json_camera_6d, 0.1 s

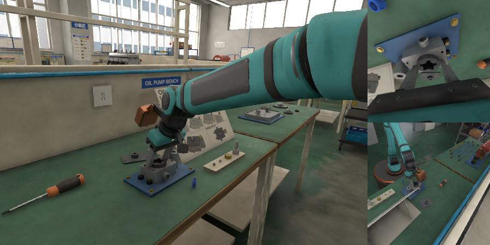R -83 118 720, -33 77 55, -71 18 -68, 55. Camera 390, 4 -96 -28
{"arm": {"position": [-0.083, 0.118, 0.720], "rotation": [0.618, 0.615, -0.489, -0.713, 0.176, -0.679], "gripper": 0.055}}

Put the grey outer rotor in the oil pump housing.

{"arm": {"position": [-0.083, 0.118, 0.719], "rotation": [0.621, 0.614, -0.487, -0.709, 0.176, -0.683], "gripper": 0.046}}
